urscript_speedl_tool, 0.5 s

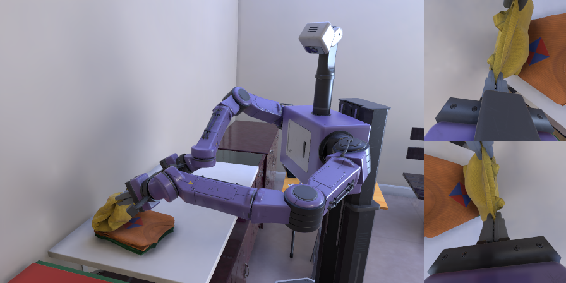R -206 447 966, -86 49 13, -46 -87 19, 6. L -268 450 847, -77 45 45, 42 89 -17, 7. Base. Camera 610, 0 30 95, 100 0 0

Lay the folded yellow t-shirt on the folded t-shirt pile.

speedl(in_tool([0.006, -0.067, -0.008, -0.03, 0.02, -0.02]), a=5) # right
rq_move(243) # right
speedl(in_tool([-0.004, 0.073, -0.026, -0.02, -0.02, 0.00]), a=5) # left
rq_move(234) # left
set_base([0.000, 0.000, 0.000])
